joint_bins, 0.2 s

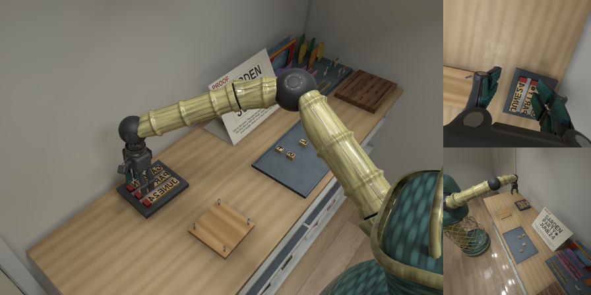R joints 113 18 56 79 -58 -67 -44, 863 -5 206, 0 9 -100, 100 4 0, 70. Torso joints 697. Base. Camera 124 343 1149, 50 -50 -71, -70 -71 1

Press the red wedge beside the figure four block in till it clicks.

done
